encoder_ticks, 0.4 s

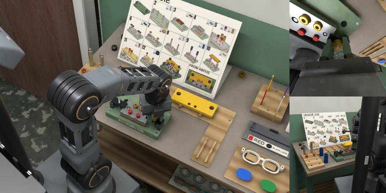R joints 2 -5 133 0 53 124, 355 -10 74, 0 0 -100, 81 -58 0, 27. Torso joints 360. Base. Camera -248 -487 1152, 47 41 -78, 67 -74 1
2069,1987,3562,2047,2646,3457,27,360,0,0,2048

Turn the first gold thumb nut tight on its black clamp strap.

2072,1984,3564,2056,2642,3502,0,360,0,0,2048
